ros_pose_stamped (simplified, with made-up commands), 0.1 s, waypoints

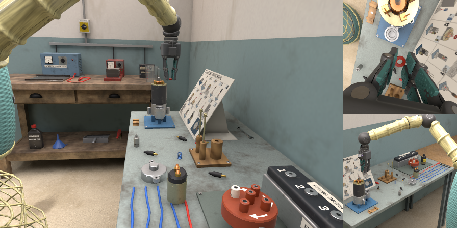R 822 -141 252, 0 -1 -100, 95 -32 0, 19. Base. Camera 242 -1065 392, 52 81 -29, 85 -53 3
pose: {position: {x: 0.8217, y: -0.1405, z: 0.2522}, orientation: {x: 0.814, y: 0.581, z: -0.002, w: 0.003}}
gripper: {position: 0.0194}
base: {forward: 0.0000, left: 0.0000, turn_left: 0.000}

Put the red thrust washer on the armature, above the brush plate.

pose: {position: {x: 0.8229, y: -0.0676, z: 0.2671}, orientation: {x: 0.816, y: 0.578, z: 0.000, w: -0.001}}
gripper: {position: 0.0000}
base: {forward: 0.0000, left: 0.0000, turn_left: 0.001}
